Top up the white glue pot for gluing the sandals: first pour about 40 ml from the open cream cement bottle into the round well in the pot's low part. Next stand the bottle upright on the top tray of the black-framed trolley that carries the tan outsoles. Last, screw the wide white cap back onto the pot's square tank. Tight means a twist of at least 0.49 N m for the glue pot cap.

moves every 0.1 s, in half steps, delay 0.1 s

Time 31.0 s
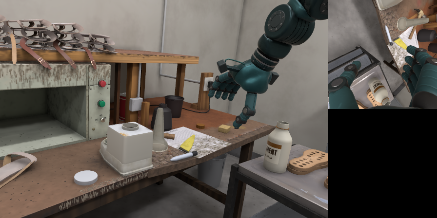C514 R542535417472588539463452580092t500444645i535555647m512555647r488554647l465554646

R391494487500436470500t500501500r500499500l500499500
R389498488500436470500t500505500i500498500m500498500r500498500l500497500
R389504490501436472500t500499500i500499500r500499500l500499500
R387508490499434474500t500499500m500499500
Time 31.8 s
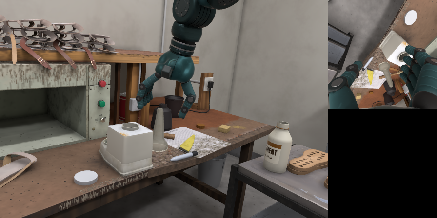C514 R497538412482597517403480510086t500447644i535553647m512551646r488550646l465550646

R380524496495432480500t500500501i500499500m500498500r500499500l500499500
R382526496495432482500m500499500
R386534496493432484500t500504500i500498500m500498500r500497500l500498500
R388544496493430486500t500501500i500499500r500499500l500499500
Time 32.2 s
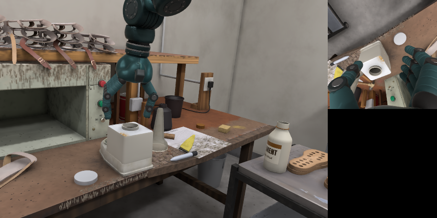C514 R473543411490599506407493464083t500448645i535552647m512550646r488549646l465549646

R396564497493434488500t500500499m500499500
R408584497494438490500t500505500i500498500m500498500r500498500l500498500
R436598497494452492500t500501500i500499500m500499500r500500501l500501500
R462596498496466496500t500501500r500499500l500499500
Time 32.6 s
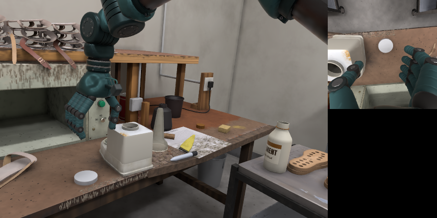C514 R455559410497600498430497429079t500450644i535550647m512548646r488548647l465547646

R482580499498480500500t500499500i500498500r500501500l500501500
R492556500500488502500
R498526502
hold
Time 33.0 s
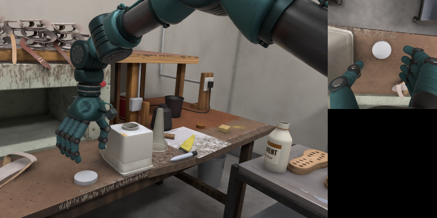C514 R453571410498600497438496422080t500450645i535549647m512548646r488548647l465548646

R502500500500500500500
hold
hold
R498518498
